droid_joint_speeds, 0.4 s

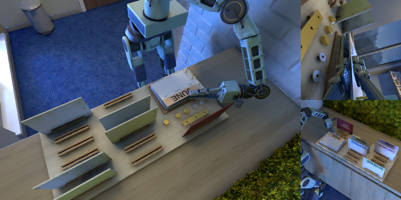R joints -26 84 -22 54 -31 105 53, 501 -69 71, -48 -87 -15, -13 -9 99, 10. Torso joints 390. Base. Camera 723 -443 687, -41 26 -87, 49 87 3

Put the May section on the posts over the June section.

[-0.14, -0.42, -0.05, 0.45, -0.02, -0.24, 0.27, 0.93, -0.001, 0.000, 0.000, 0.000]
